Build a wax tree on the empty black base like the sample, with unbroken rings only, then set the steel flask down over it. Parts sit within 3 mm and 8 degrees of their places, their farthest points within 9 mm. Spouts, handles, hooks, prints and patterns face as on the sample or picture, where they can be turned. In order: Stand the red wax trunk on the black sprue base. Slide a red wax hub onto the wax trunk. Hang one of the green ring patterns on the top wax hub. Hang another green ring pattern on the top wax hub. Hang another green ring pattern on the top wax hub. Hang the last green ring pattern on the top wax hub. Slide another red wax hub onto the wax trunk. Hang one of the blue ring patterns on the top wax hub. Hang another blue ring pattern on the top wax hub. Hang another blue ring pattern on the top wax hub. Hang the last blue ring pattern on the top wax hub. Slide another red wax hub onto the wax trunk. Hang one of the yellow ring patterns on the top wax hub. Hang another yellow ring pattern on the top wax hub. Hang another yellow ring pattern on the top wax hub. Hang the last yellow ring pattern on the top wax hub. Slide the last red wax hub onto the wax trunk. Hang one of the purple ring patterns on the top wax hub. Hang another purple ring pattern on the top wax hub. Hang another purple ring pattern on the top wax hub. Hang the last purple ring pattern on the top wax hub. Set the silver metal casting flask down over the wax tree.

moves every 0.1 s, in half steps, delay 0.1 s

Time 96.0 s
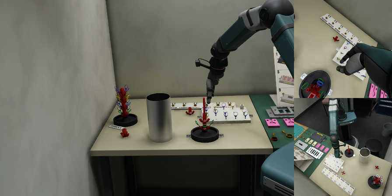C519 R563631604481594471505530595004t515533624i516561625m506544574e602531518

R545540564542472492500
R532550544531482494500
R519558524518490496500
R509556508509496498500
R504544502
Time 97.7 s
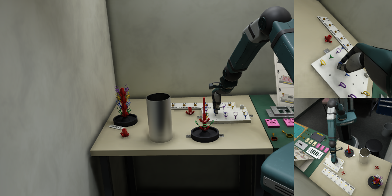C519 R572648616489599495488503599000t515540625i517553626m506544574e603538526

R500480500t500505498i501493498m500500498
R500456500m500500497
R499432498m500500497
R490422487495492494500m500500497
R477430467489478486500m500500497
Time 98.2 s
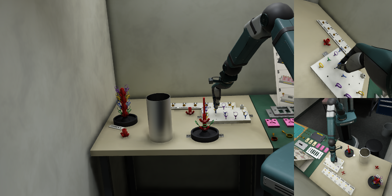C519 R571638616489599495488503599000t515540624i517550625m506544571e604533521

R458444447483462478500m500500497
R439454429478450472500
R433458418474440470500
R436456413472438468500
R437460410471434470500
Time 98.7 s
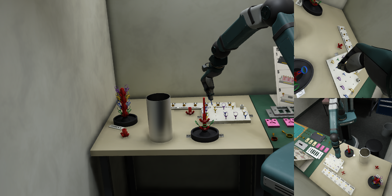C519 R559623597520595478450529581000t515540624i517550625m506544568e599528513

R431470409472432471500
R422492414476430476500
R414518423478430479500
R423538438485440484500
R451548457490458490500
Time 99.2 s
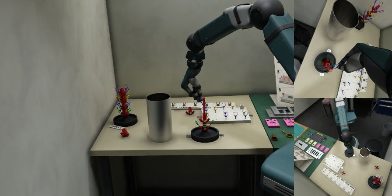C519 R543621578550585481424553538000t515540624i517550625m506544568e587532512

R483544475493478495500
R503532490
R508520497
hold
hold
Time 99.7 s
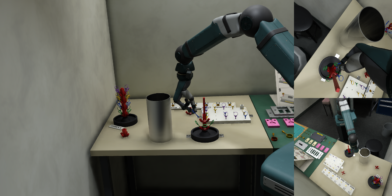C519 R540630574555582486422557525000t515540624i517550625m506544568e584534513

hold
hold
R501502502501506502500
R504506502501510502500
R507508502
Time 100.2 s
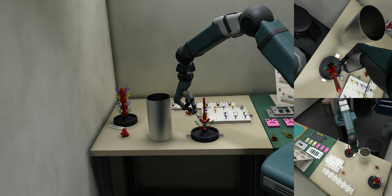C519 R540630574554583484422556528000t515540624i517550625m506544568e584534513

R507508499
R507508499501502502500
R507508499
R507508499
R507508499
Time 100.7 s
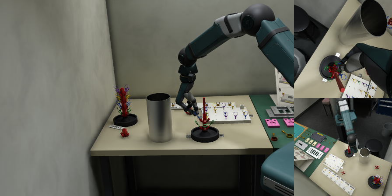C519 R542632574553583484423556530000t515540624i517550625m506544568e585534513

R508508501
R508508501499502498500
hold
hold
hold
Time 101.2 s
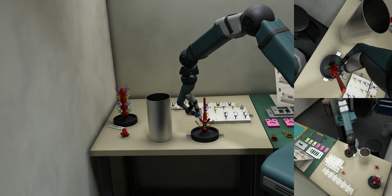C519 R543633574554583483423556531000t514540624i517550625m506544568e585534513

R500504497
R498504497500498500500
hold
R498498501
hold
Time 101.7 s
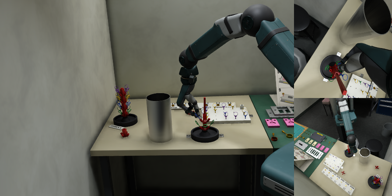C519 R543633574554583483423556530000t514540624i517549625m506544568e585534513

R498498504t501504499i500499499m500500502
Rt501501500i500501500m500500504
Rt501494500i499508500m500500505
Rt501493500i498514502m500500504
Ri499511500
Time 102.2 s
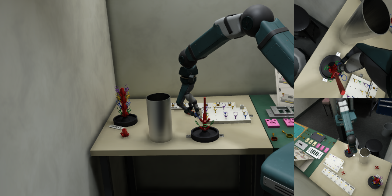C519 R543633574554583483423556530000t515535624i516556626m506544573e585534513

Rt500497500
Ri500501499m500500501
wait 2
R500498500
R496494501
R487482500500498500500
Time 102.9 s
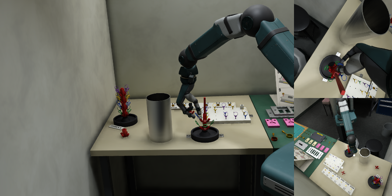C519 R542633574554583483423556530005t515533624i516561625m506544574e585534513

R480470503
R486464511502504503500
R503468523504512505500
R535478544508528507500
R564492562510544510500
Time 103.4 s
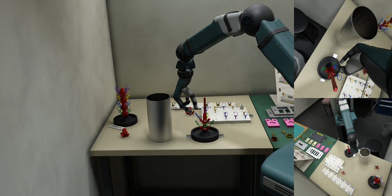C519 R540626577551584483423554535005t515533624i516561625m506544574e586533513

R590504569514554514500
R602510565518560516500
R611516550519562518500
R614520538522562521500
R616524528525560521500
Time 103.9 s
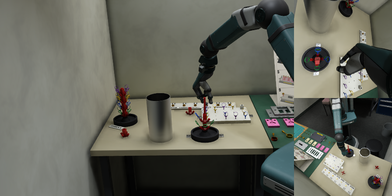C519 R563628592527593474446537575005t515533624i516561625m506544574e601527513

R617526525525560521500
R618526527523560523500
R619528528522558521500
R611530524520552519500
R597536520519546518500
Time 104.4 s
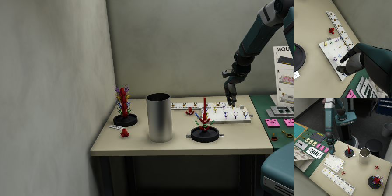C519 R593636600495599489493510599005t515533624i516561625m506544574e613524511

R567546514514530512500
R536554507508516507500
R515550503
R506538501
R503522500
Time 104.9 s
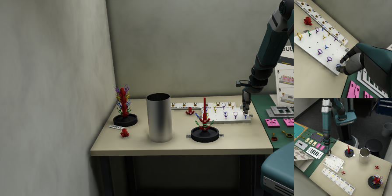C519 R602646602488599497507504600005t515533624i516561625m506544574e616528517

hold
hold
hold
Rt500505500i500496500
hold
Rt500505500i500496500
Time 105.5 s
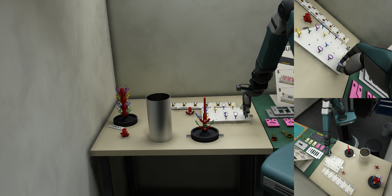C519 R602648603488599497507504600000t515536624i516558625m506544574e616528518

Rt500505500i500496500
Rt500504500i500496500
Rt500505500i501496500
R500494500t500502500i500496500
R500482500t501505499i501496499m500500499
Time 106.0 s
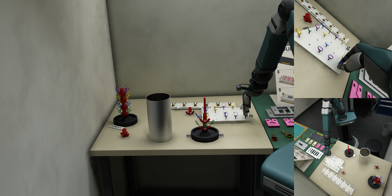C519 R602648603488599497507504600000t515541625i516554626m506544574e616528518

R500462500t501506498i501494498m500500497
R500442500
R496434495498504504500m500500497
R490442490493514511500m500500497
R481458482486530521500t500505499m500500497
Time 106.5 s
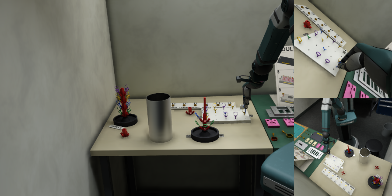C519 R602636602486599497509505599000t515542624i517552625m506544571e616522510

R472474474478546530500
R464484464473556534500m500500498
R462488461470560534500
R459490461470562529500
R458488459470564526500
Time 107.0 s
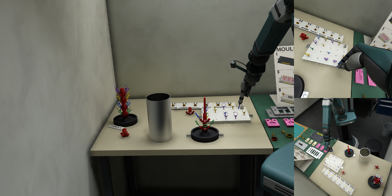C519 R593630594457590490546532583000t515542625i517553626m507544567e614519505

R458488459470564524500
R457488458471564518500
R455490459471564515500
R452492459470564511500
R452490459472564507500
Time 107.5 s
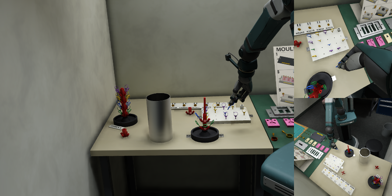C519 R580627582438578500575560529000t515542625i517553626m507544567e611518501

R452488459474564503500
R452490459476560499500
R451492460475556494500
R454504468481546492500
R460516481488528494500
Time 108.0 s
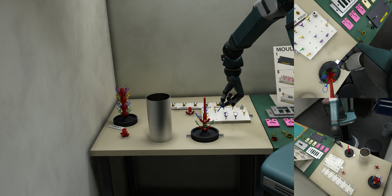C519 R568625573443581515577559477000t515542625i517553626m507544567e605518499

R470524491495512497500
R480522498
R490514500
R497506500500498500500
hold
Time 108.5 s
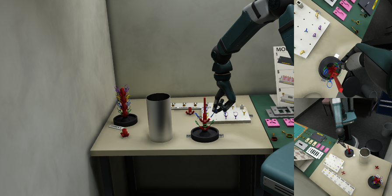C519 R563629572445582516577557472000t515542625i517553626m507544567e601520502

hold
R501500502
hold
hold
R497502500499494498500
R494504499497490500500
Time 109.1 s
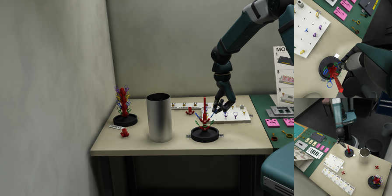C519 R563630571445582514577557473000t515542625i517553626m507544567e601521502

R493506501
R493508501500496500500
R491508502
R491506502500498500500
R490506500500498500500
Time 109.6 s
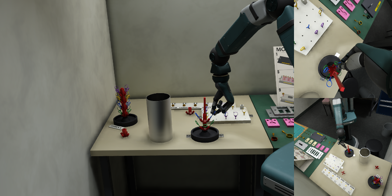C519 R561631572444582512579557475000t515542625i517553626m507544567e600522504

R490508500500498500500
R491508502500498500500
R493508501m500500501
R496506501
hold
